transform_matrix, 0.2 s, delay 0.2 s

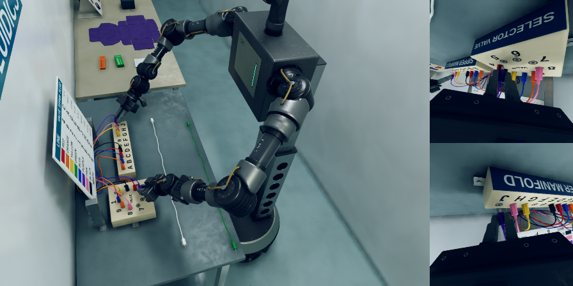R 649 -291 89, 66 38 -65, -50 86 0, 14. L 593 158 89, 54 -54 -65, 71 71 0, 14. Base. Camera 596 909 1155, -26 -63 -73, -95 30 8
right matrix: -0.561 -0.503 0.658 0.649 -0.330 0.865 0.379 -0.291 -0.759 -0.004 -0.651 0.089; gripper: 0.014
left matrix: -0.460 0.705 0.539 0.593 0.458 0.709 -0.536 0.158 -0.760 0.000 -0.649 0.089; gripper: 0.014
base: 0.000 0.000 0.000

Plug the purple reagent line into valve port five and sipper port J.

right matrix: -0.561 -0.503 0.658 0.650 -0.330 0.865 0.379 -0.290 -0.759 -0.004 -0.651 0.076; gripper: 0.000
left matrix: -0.460 0.705 0.539 0.594 0.458 0.709 -0.536 0.158 -0.761 0.000 -0.649 0.076; gripper: 0.000
